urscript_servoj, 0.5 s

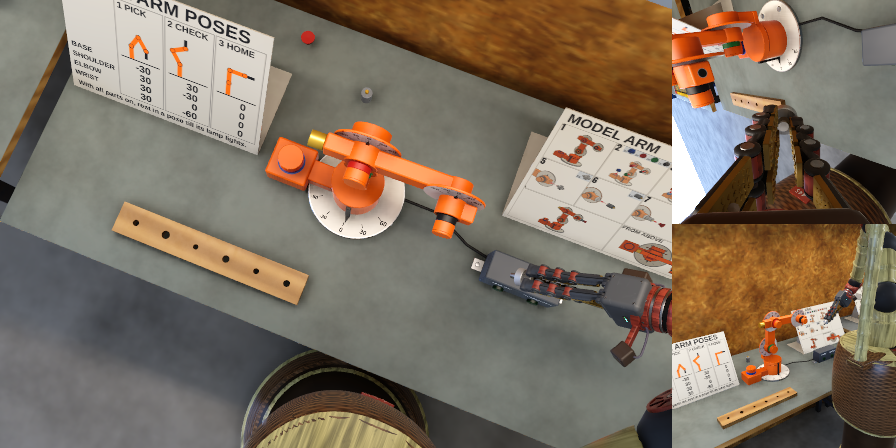R joints 40 35 21 94 37 72 -58, 473 -163 295, -2 76 -65, -14 -65 -75, 10. Torso joints 410. Base. Camera 264 102 1417, 16 6 -99, 37 -93 0
servoj([0.6956, 0.6096, 0.3726, 1.6325, 0.6401, 1.2547, -1.0054])
rq_move(235)
set_torso([0.410])
set_base([0.000, 0.000, 0.0000])

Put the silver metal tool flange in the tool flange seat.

servoj([0.6968, 0.8110, 0.3509, 1.4759, 0.7689, 1.5430, -1.0448])
rq_move(254)
set_base([0.000, 0.000, 0.0001])
